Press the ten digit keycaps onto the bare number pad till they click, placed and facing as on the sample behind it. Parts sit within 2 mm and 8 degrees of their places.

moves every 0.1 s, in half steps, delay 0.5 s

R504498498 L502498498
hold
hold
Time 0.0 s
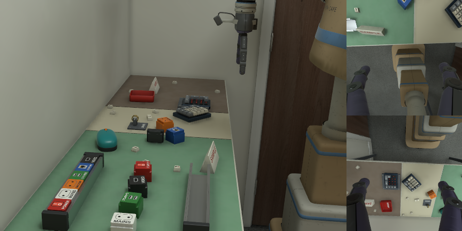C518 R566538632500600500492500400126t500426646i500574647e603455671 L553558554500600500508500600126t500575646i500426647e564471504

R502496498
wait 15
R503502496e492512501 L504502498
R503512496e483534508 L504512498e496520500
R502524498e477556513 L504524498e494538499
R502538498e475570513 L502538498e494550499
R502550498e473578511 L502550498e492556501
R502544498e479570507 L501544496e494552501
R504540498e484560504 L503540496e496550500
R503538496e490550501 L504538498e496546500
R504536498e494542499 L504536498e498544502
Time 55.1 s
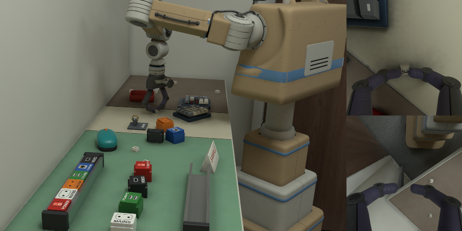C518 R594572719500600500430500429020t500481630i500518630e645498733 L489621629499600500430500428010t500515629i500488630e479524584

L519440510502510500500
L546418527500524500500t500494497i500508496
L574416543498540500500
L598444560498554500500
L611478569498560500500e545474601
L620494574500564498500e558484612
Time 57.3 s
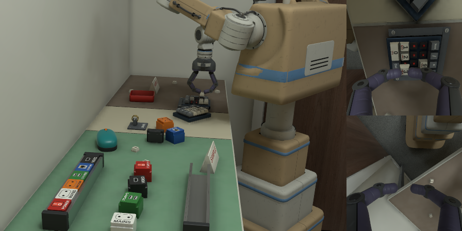C518 R594572719500600500430500429020t500481630i500518630e645498733 L534610658500600500400500508009t500514630i500488631e502516622

hold
L500506498
L500514500
L500516498
L500514498
L500512498
L500508498
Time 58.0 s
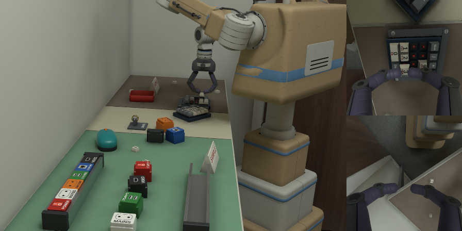C518 R594572719500600500430500429020t500481630i500518630e645498733 L534610658500600500400500508009t500514630i500488631e502516622

hold
hold
Lt500496497i500506497
L500496496t500499499i500502499
L500494496t500501500i500499500
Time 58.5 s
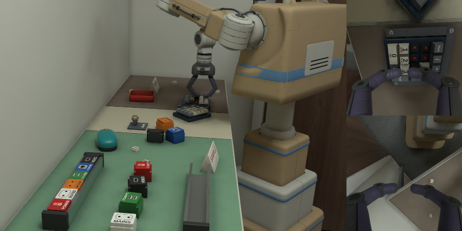C518 R594572719500600500430500429020t500481630i500518630e645498733 L534615658500600500400500508009t500514630i500488631e502519623

Lt500502500i500498500
L500494498
L502492498t500494500i500505500
L502492498t500494500i500505500
Lt500495500i500505500
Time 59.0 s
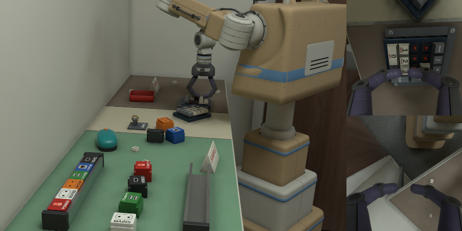C518 R594572719500600500430500429020t500481630i500518630e645498733 L534615658500600500400500508009t500514630i500488630e502519623

Lt500496500i500505500
L500502498i500505500
L500508498t500496500
L500510496t500500499i500502499
L500512496t500498499i500504498
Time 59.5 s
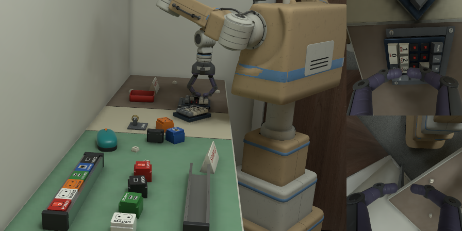C518 R594572719500600500430500429020t500481630i500518630e645498733 L534614658500600500400500508004t500511630i500490631e502518623

L500518496t500495497i500509495
L500520496t500491495i500514492
L499520494t500490494i500516490
Lt500490496
Li500516492
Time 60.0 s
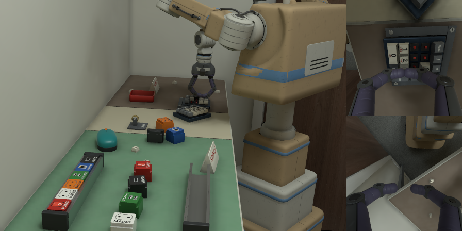C518 R594572719500600500430500429020t500481630i500518630e645498733 L534615658500600500400500508000t500508629i500495630e502519623

hold
hold
R494498497500490500500e495492495 L501498494t500493497i500512494e504492501
R487498494500474500500e490480485 L501474494t500504501i500499500
R479496491502452500500e485464474 L501446496t500517503i500482502
R470494488502430500500e476460469 L499426494t500521502i500477502
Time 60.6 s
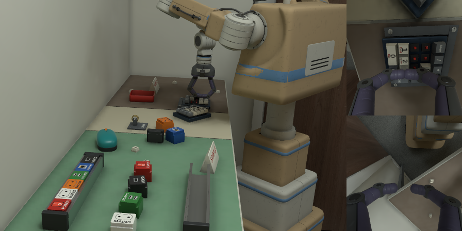C518 R594572719500600500430500429020t500481630i500518630e645498733 L534616659500600501400500508000t500507627i500495627e502520624

R462494487500412500500e464470472 L490428487500496500500
R458496487500404500500e459484481 L477442479500488500500i500489501
R456498487500400502500e458492483 L448466456500476500500
R454498486500398502500e455492481 L419486433500466500500
R454498484500398500500e455494481 L403496417500458500500
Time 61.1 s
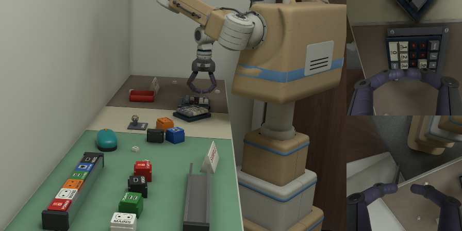C518 R590572718500600500451500413020t500481630i500518630e643494730 L534608658500600500400500508012t500516630i500488629e502515622

R454498486500398500500e454498484 L394498410498454500500
R458498487500400500500e457498481 L396500412498454500500e454508391
R456498487500396502500e457494475 L403498417500454500500e473498393
R456498487500398502500e458494471 L430498438500466500500
R456496487500396502500e458494469 L453498462498478500500
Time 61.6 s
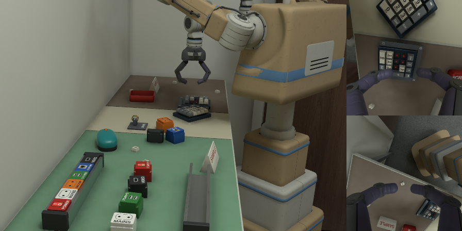C518 R577572715500600500547500412020t500481630i500518630e630488722 L517598645500600501401500483039t500529630i500473631e490508602

R458498489500398500500e460494467 L478498483
R459500491500396500500e459496463 L495496495498498502500
R459502491498400502500e462500466
R458510489498398502500
R458530487500396502500
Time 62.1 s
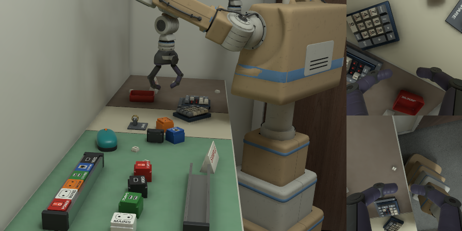C518 R566572712501600500597500477020t500481630i500518630e621486717 L496599627501600501412501452039t500529630i500473631e483508580

R458552489500398502500e446538491
R458578489500400502500e440560505
R459596491500402502500e437574510
R467592492500418502500e446570507
R477584493500434502500e456564503 L504498500
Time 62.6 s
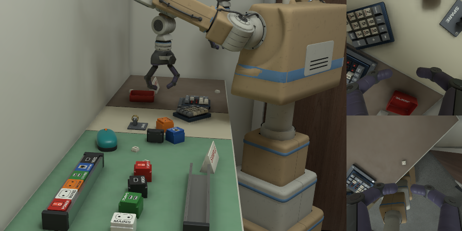C518 R553574709501600500575500566020t500481630i500518630e611486708 L494599626500600500414500450039t500529630i500473631e483508577

R489556495500462502500e472546501
R496534497500482502500e484532504
R500514500500494502500
hold
R504498500500500500500
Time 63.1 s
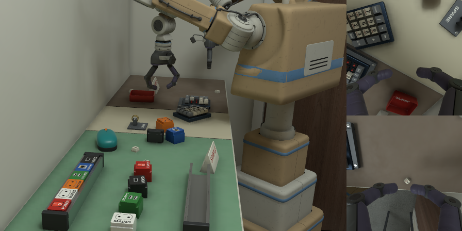C518 R542597706501600500500500600020t500481630i500518630e596500707 L494599626500600500413500450039t500529630i500473631e483508577

hold
hold
hold
R504498501 L504496501
R506498503 L506496503
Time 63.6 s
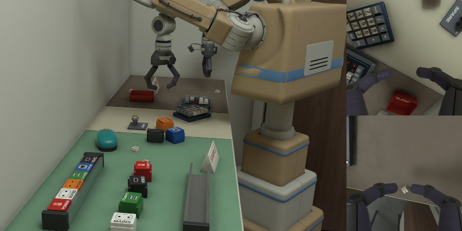C518 R541604706500600500486500599020t500481630i500518630e592507708 L494599626500600500413500450039t500529630i500473631e483508577

hold
R504496501
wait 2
B500501501
B499505508
B498512518
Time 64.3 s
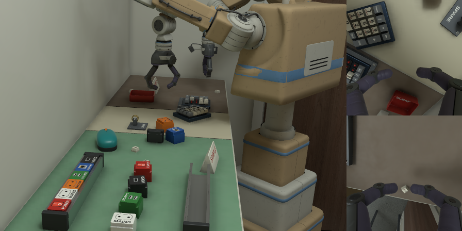C518 R541604706500600500486500599020t500481630i500518630e592507708 L495599626500600500413500450039t500529630i500473631e483508578

B497520528
B496527538
B495533547
B493539556
B492545564
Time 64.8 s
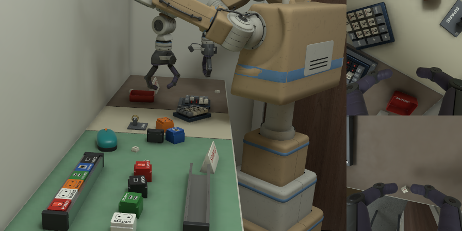C518 R539604704500600500485500599020t500481630i500518630e589507706 L494599624500600500414500448039t500529630i500473631e483508573

B491549570
B490551574
B489555579
B489556581
B489557581
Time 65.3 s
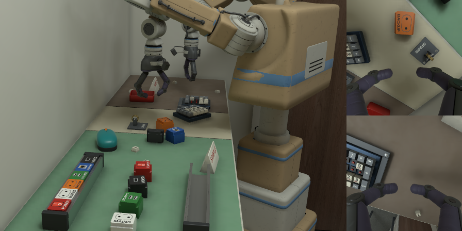C518 R519604681500600500470500596020t500481630i500518630e569506691 L486599595500600500423500437039t500529630i500473631e482508545

B489556580
B489553577
B489552575
B491548570
B493542561
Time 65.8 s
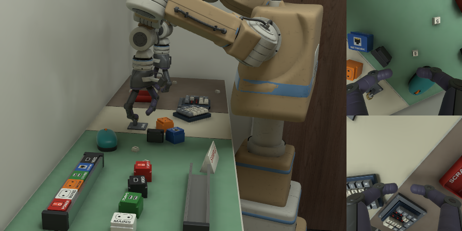C518 R490603630500600500445500584020t500481630i500518630e536506654 L482599538500600500443500418039t500529630i500473631e493508489

B493538554
B494532545
B496525536
B498517525
B498511516
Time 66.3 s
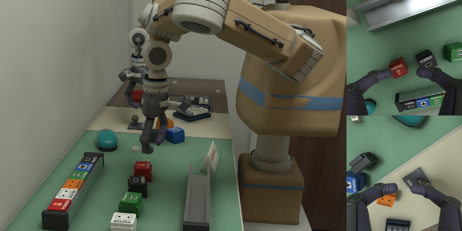C518 R477603572500600501424500565020t500481630i500518630e514506608 L496599482500600500469500405039t500529630i500473631e519508438

hold
hold
hold
hold
hold
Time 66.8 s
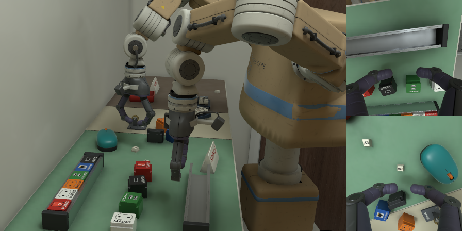C518 R477603538500600501414500552020t500481630i500518630e508507579 L510599452500600500485500401039t500529630i500473631e540508413

R504524500
R502552500500502500500
R502562500
R502554500498502500500e483550496
R504532501e486540502
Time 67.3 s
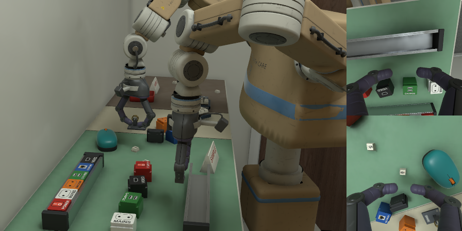C518 R477603538500600500414500551020t500481630i500518630e508507579 L510599452500600500485500401039t500529630i500473631e541508412

R502510504e494518501
hold
hold
hold
hold
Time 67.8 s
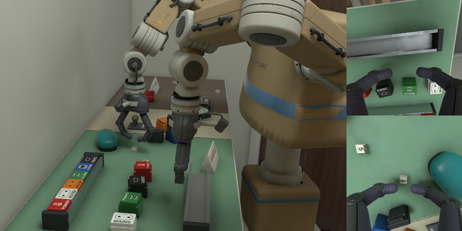C518 R477616537500600500415500552020t500481630i500518630e505515577 L510599452500600500485500401039t500529630i500473631e541508412

R502506504500498502500
R502516504
R504516503500498500500
R502510502t500506500i500495500
R502506502
Ri500495500
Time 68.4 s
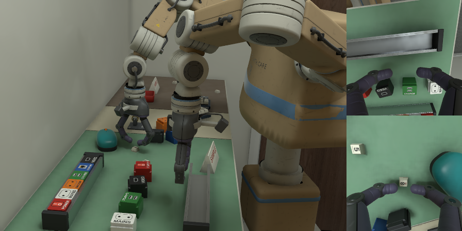C518 R477617537500600500415500552020t500481630i500518630e504517578 L510599452500600500485500401039t500529630i500473631e541508412

R502500502t500503500i500495500
Rt500498500i500498500
Rt500500499i500497498
Rt500502498i500495497
Rt500504497i500493496
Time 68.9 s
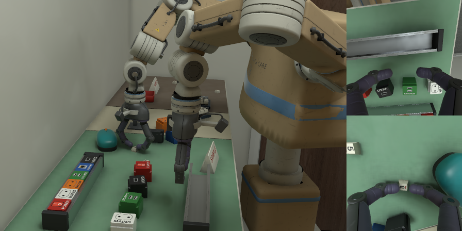C518 R477621537500600500414500551013t500485630i500515630e504520577 L510599452500600500485500401039t500529630i500473631e541508412

hold
Rt500505498
hold
R502492504
R505468505500508500500
R507440505500522500500
R511422511500550500500
R516420514500578500500
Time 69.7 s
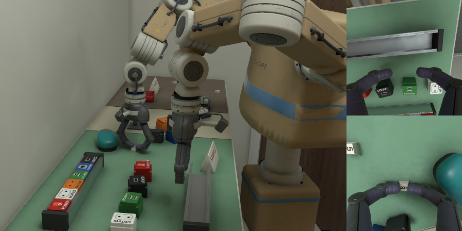C518 R477621537500600500414500551010t500486629i500512630e504520577 L510599452500600500485500401039t500529630i500473631e541508412

R518446518500594500500
R520478518500600500500
R520494518500602500500
R518498518500602498500
R518498518500602500500
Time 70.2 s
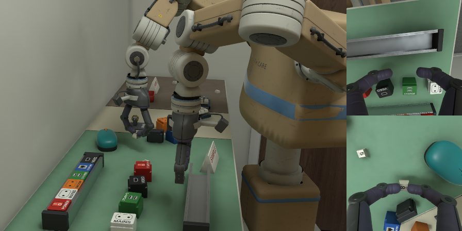C518 R479608539499600500431500572010t500486630i500513630e505513581 L510599452500600500485500401039t500529630i500473631e541508412

R521498520500604500500
R520498518500604500500e498502516
R520498518500602500500e500496516
R518498518500602500500e502492514
R518498516500596500500e498502514
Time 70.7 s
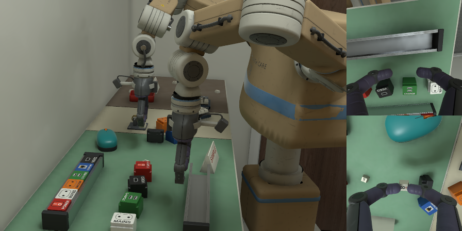C518 R483603543500600500516500599010t500486630i500513630e503513589 L510599452500600500485500401039t500529630i500473631e541508412

R516498514500578498500e499500510
R511498511500554498500e502492504
R507498507500528500500e504490500
R504496501500508500500
R502498502
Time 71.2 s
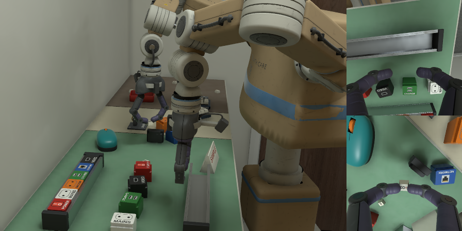C518 R488604547499600500589501545010t500486630i500513630e502513595 L510599452500600500485500401039t500529630i500473631e541508412

R502498502500500500500
hold
R502498502
hold
hold
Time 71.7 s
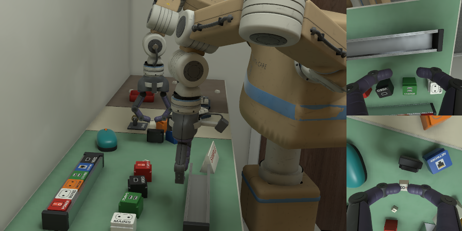C518 R489603548500600500599500513010t500486630i500513630e503512597 L510599452500600500485500401039t500529630i500473631e541508412

hold
R502498500
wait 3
B499498500
B497492497
B494482494
R503498508 B490473491
B487465488
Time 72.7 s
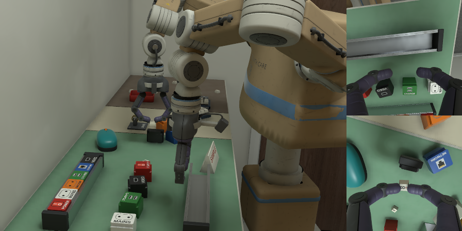C518 R489604548500600500599500513010t500486630i500513630e503512596 L510599452500600500485500401039t500529630i500473631e541508412

B484456485
B482450483
B479444481
B478442480
B477439479
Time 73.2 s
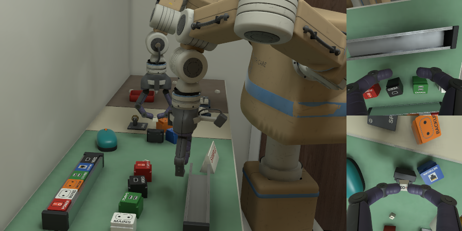C518 R492604559500600500599500511010t500486630i500513630e505512605 L511599462500600500483500401039t500529630i500473631e541508421

L502498500 B476437478
B477439479
B478440479
B479444481
B481449483
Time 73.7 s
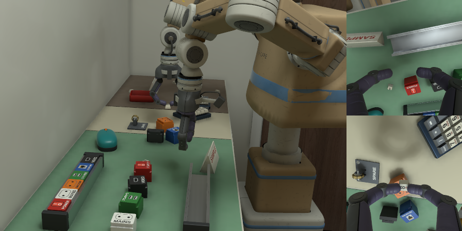C518 R502604595500600500600500504010t500486630i500513630e517512638 L514599497500600500476500403039t500529630i500473631e541508452

B483455484
Rt500506497i500492497 B486462486
B489471490
B492479493
B496489496
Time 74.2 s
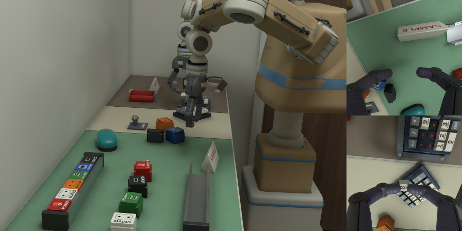C518 R516604635500600500600500496010t500486630i500513630e535512677 L520599536500600500469500405039t500529630i500473631e544508489

hold
hold
hold
hold
hold
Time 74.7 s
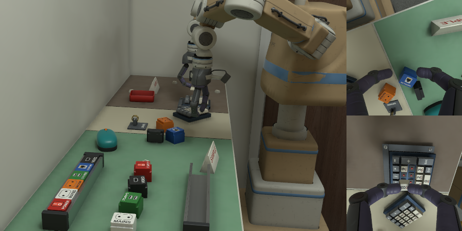C518 R524604655500600500600500492010t500487630i500513631e546512698 L525598556500600500465500406039t500529630i500473631e547508510

hold
hold
R500512498500496500500
R498528496500494500500
R500538498
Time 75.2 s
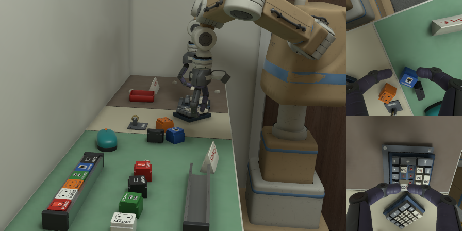C518 R524604655500600500600500492010t500487630i500513631e547512699 L525599556500600500465500406039t500529630i500473631e547508511

R502538502
R502532502
R502522502
R502512502
R502506502
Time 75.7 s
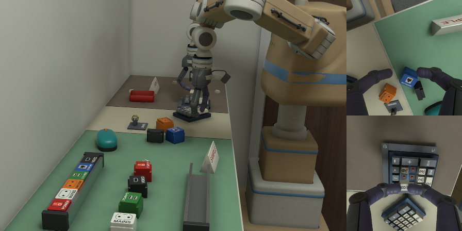C518 R524609654500600500600500495010t500487630i500513631e545515698 L525599556500600500465500406039t500529630i500473631e547508511

hold
Rt500504498i500491495
Rt500504498i500490495
R502500502i500491495
Rt500503499i500493497
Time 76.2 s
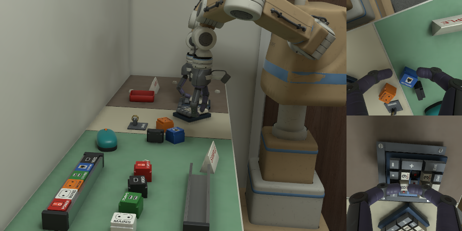C518 R523615654500600500600500495010t500487630i500513631e544520697 L525599556500600500465500406039t500529630i500473631e547508511

R500498502t500498501i500501501
R500496502t500495502i500505502
R500494502t500494502i500506502
R502494502t500496501
R504492500
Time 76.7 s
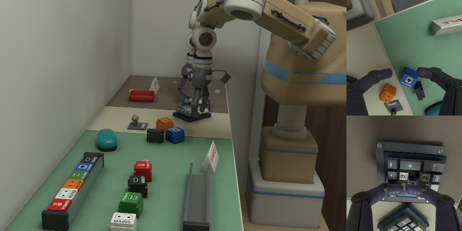C518 R524615654500600500600500495001t500491628i500509629e544520697 L525599556500600500465500406039t500529630i500473631e547508511

R504492500t500506501i500495500
R504494501
R504494501t500505500
R502498502t500504500i500495500
R502502502t500503500i500495500
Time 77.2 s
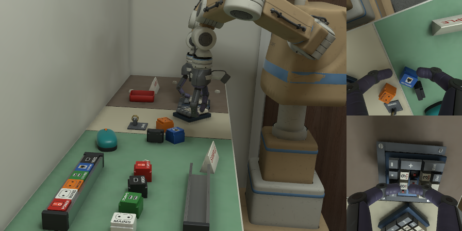C518 R524615654500600500600500495012t500485629i500514631e544519698 L525599556500600500465500406039t500529630i500473631e547508511

R502506502t500503500i500495500
R502510502t500501499i500496498
R502514502t500502498i500496497
R504518501500498500500t500505497i500491495
R502518502t500509495i500485491
